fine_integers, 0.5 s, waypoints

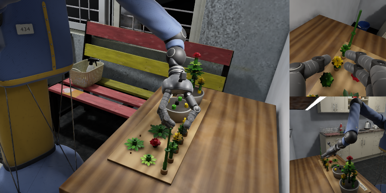R 879 96 113, 55 -56 -62, -71 -70 1, 31, tips 0 -27 175, 15 26 177, -15 26 177. Base. Camera 1231 -528 571, -56 69 -46, 75 66 8
87897,9567,11340,23544,-9810,11430,3057,0,-2736,17477,1517,2571,17657,-1517,2571,17657,0,0,0

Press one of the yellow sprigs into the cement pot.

88541,8988,9312,23551,-9809,11423,4203,0,-3299,17633,1517,3138,17809,-1517,3138,17809,-67,45,0
